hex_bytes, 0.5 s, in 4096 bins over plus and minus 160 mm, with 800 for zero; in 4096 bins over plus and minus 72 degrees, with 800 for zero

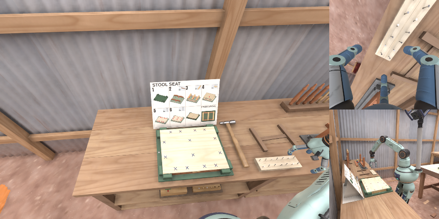R 693 691 297, -1 100 0, -8 0 100, 103, tips 0 -63 147, 50 29 147, -50 29 147. Base. Head -5 48. Camera 1563, 0 74 67, 100 0 0

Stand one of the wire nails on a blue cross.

76E7C69B98008008008A08008B17F873978A7758C678A775800800800800800
